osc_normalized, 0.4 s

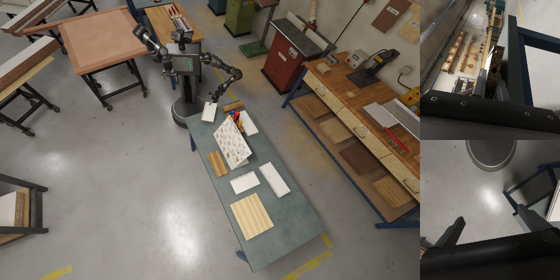R 374 -101 324, 0 0 -100, 0 100 0, 110. L 445 298 45, 86 -51 -2, -2 0 -100, 16. Base. Camera 1715 241 1575, -48 3 -88, 0 100 4

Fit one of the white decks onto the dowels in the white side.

[0.000, 0.000, 0.000, 0.000, 0.000, 0.000, -1.00, 0.274, -0.287, 0.307, 0.126, -0.047, 0.018, 1.00, 0.000, 0.000, 0.000]
